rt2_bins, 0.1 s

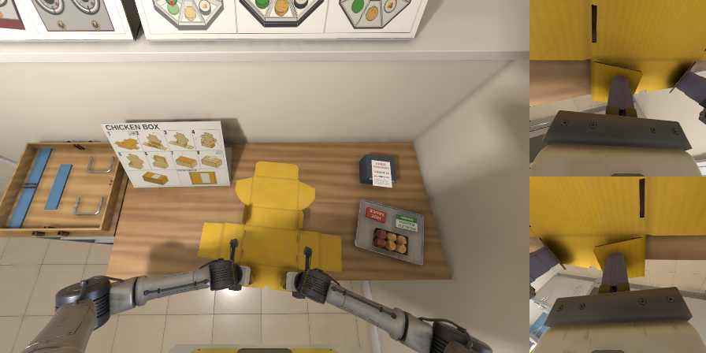R 147 -89 31, 4 35 -94, -9 -93 -35, 0. L 164 68 31, -3 -35 -94, -9 -93 35, 0. Base. Head 0 69. Camera 216 0 886, 36 0 -93, 0 -100 0

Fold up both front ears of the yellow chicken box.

0 128 129 125 128 128 128 253 128 127 125 128 128 128 255 128 128 128 128 128
